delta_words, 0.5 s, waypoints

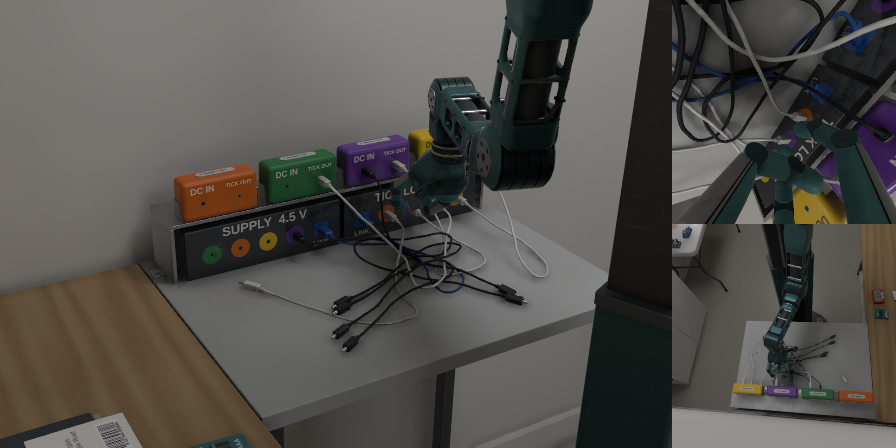R 142 667 1486, -31 78 54, -39 -62 68, 33, tips 0 30 107, 19 11 152, -19 11 152. Base. Camera 1563, 0 43 90, 100 0 0

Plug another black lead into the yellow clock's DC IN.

R right 68 up 27 near 112 tipaway 2 cw 26 open 1t500500499i500500500m500500500
